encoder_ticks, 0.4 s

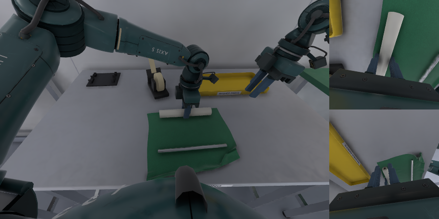R joints 103 50 -93 89 -69 89 -58, 494 -225 125, -3 26 -96, -99 -15 -1, 22. L joints 110 4 -118 81 -64 69 -10, 471 -19 21, 0 1 -100, -98 -21 0, 30. Torso joints 260. Base. Head 8 45. Camera 110 11 390, 70 10 -71, 14 -99 0
3225,2615,991,3062,1268,3064,1385,22,3299,2091,701,2969,1316,2832,1929,30,260,0,0,2048,2138,2563

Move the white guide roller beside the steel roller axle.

3226,2616,991,3063,1268,3064,1385,22,3323,2097,715,2991,1327,2846,1942,1,260,0,0,2048,2138,2563
